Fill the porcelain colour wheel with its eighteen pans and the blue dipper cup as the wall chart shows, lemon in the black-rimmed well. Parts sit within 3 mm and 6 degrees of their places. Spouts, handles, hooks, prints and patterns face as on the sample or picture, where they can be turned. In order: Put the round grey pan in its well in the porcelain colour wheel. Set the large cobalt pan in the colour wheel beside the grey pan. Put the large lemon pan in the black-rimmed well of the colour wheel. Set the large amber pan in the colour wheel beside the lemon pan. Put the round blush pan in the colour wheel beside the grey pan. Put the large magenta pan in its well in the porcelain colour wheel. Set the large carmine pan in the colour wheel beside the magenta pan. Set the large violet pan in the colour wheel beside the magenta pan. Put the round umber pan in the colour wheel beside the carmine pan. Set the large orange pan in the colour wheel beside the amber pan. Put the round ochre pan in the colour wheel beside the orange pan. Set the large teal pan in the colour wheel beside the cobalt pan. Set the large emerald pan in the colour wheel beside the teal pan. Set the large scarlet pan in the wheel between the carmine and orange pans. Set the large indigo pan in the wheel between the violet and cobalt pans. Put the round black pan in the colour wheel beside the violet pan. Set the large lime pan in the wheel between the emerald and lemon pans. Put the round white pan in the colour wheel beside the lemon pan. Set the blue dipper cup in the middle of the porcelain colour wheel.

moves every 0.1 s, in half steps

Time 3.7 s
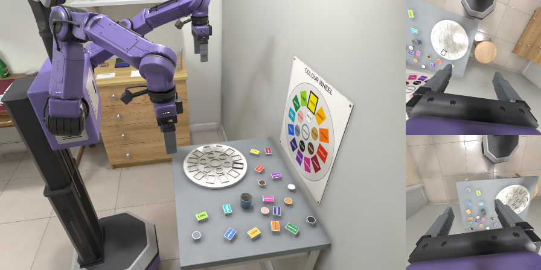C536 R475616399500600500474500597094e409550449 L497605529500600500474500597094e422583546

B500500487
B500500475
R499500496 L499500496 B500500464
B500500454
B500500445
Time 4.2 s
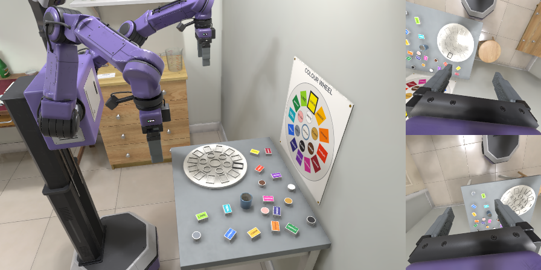C536 R467616388500600500483500599094e405550444 L501605516500600500483500599094e427583539

R497500497 L499498496 B500500437
B500500430
L500500498 B500500425
R498500498 B500500420
B500500417
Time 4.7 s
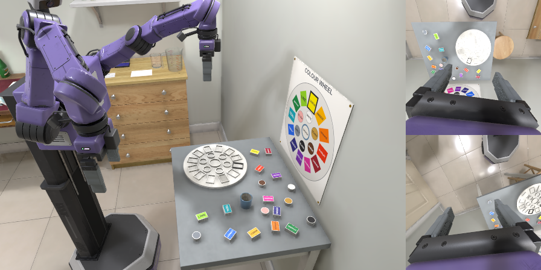C536 R439616364500600500508500600094e393550434 L504605479500600500508500600094e438584519

B500500414
L498498498 B500500414
R498498500 B500500415
B500500418
B500500422
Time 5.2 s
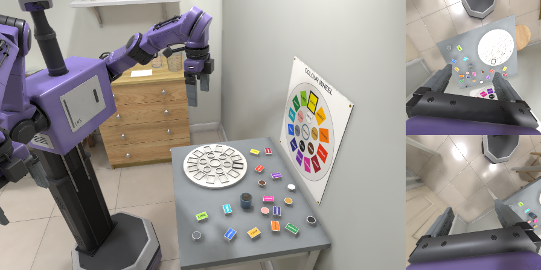C536 R399617345500600500537500593094e376550425 L495605436500600500537500593094e444584493

B500500428
B500500434
L503500503 B500500442
R502500502 B500500450
B500500460
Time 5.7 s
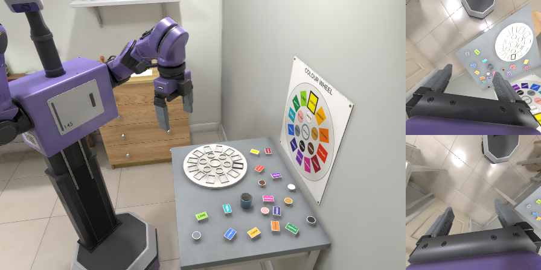C536 R366616339500600500557500582094e362550423 L480605406500600500557500582094e443584474

B500500471
R505498503 L503500503 B500500482
B501500492
R505498503 L503500505 B508500498
L503500503 B522500501
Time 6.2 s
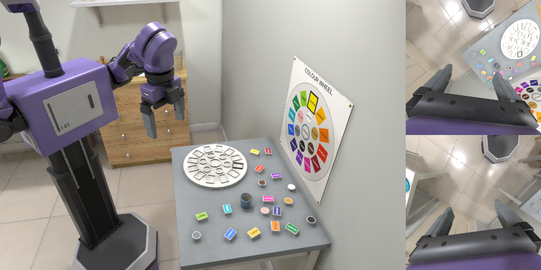C536 R357616339500600500562500578094e359550422 L475605399500600500562500578094e444583469

B538500501
B551500501
B558500501
B560500501
B557500500
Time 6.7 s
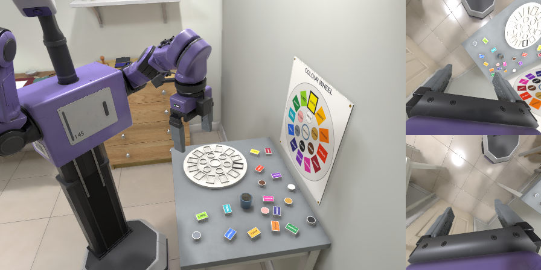C536 R379617323500600500562500579094e378550407 L497606383500600500562500578094e464583454

B549500500
B537500500
B521500500
B507500502
B500500508
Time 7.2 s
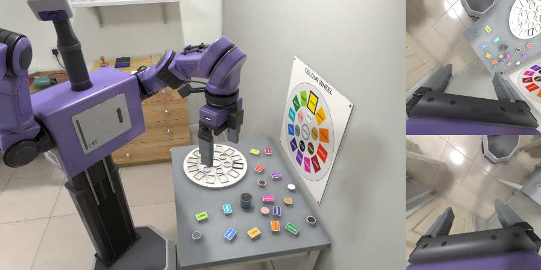C536 R392617312500600500562500579094e391550396 L510606373500600500562500579094e476583444

R492496508 B498500516
B499500525
R508500500 L508502500 B500500534
B501500542
R508500498 B500500550
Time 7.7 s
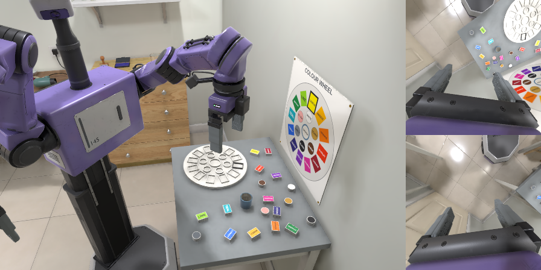C536 R405617314500600500554500584094e397550397 L516605385500600500554500584094e477583452

L501500504 B500500557
R497498505 B500500563
B500500569
R502500502 B500500574
L502500502 B500500579
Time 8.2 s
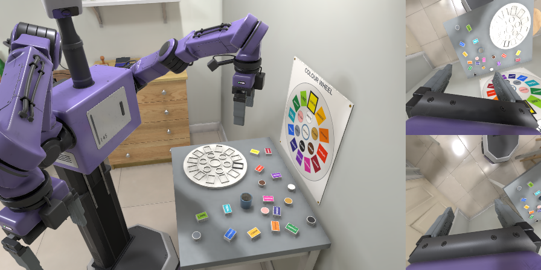C536 R437616321500600500534500594094e411550400 L530605416500600500534500594094e477583473

B500500582
R500500502 B500500586
B500500588
B500500589
B500500588
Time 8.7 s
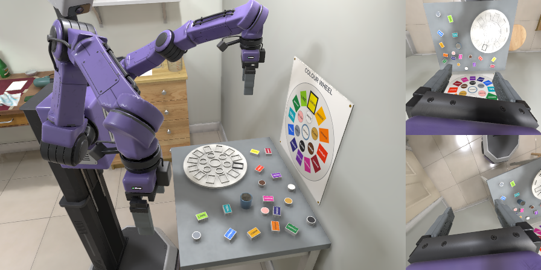C536 R477617342500600500504500600094e428550409 L537605461500600500504500600094e469582499

L500500500 B500500588
B500500586
R498498500 B500500584
B500500580
R498498500 B500500576
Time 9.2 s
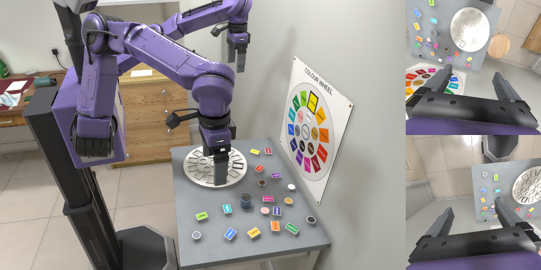C536 R508617374500600500474500597094e441550423 L530605504500600500474500597094e454582521

B500500571
B500500566
B500500559
L500500498 B500500552
B500500544
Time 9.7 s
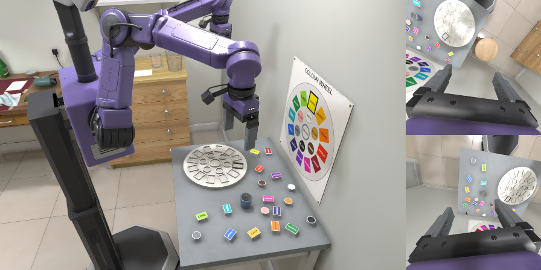C536 R525616402500600500453500588094e448550436 L516605535500600500453500588094e439582534

R499500496 L501500496 B500500536
B500500528
R499500496 B500500519
R499500496 B500500511
R499500496 L502500498
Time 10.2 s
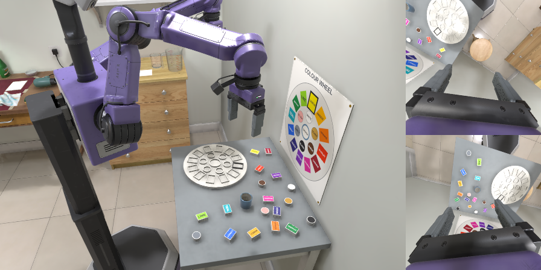C536 R529616415500600500445500584094e450550441 L509605546500600500445500584094e432583537

hold
hold
hold
hold
hold
R500502502
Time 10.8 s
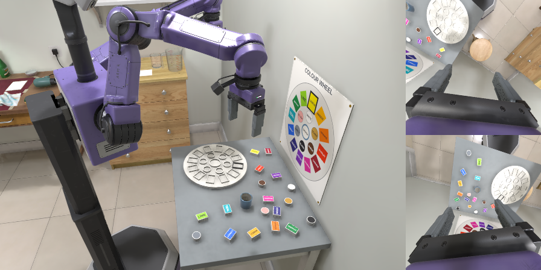C536 R529616414500600500445500584094e451550441 L509605545500600500445500584094e433583537

R505510505505504497500
R515526513513512495500
R526546523523524491500
R538566532532538487500
R549584536541552483500
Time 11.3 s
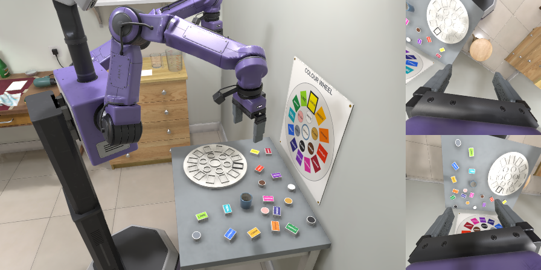C536 R534624418506599512457492590094e453550439 L509605545500600500445500584094e433583537

R557598534547568481500
R560608528551584482500
R558618510552602486500
R546630488549616491500
R528640459542630497500
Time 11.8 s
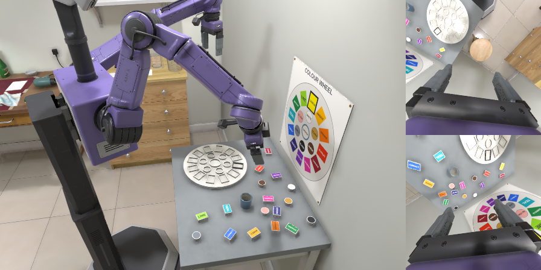C536 R545647421532589533515461591094e462551431 L510605545500600500445500584094e433583537

R505648429534642505500
R478648402525650513500
R447646383519652520500e555522432
R411644377510652528500e549524425
R371638383504644538500e545528424
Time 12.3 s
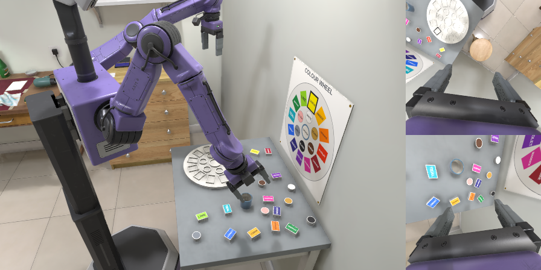C536 R538676402544590505586456526094e474555419 L510605545500600500445500584094e433583537

R336628401498634548500
R316610429496620554500e535530439
R310590457494604557500e530530444
R321566481496588554500e523526446
R345546496496568546500e519524459
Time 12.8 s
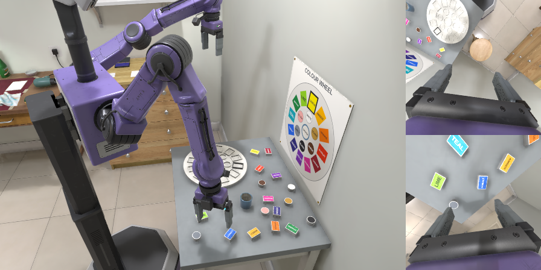C536 R504696390504598483589489455094e481560406 L509605545500600500445500584094e433583537

R382528504496550538500e513518468
R423514505497532525500e508512480
R460506505e504506489
hold
R496500501
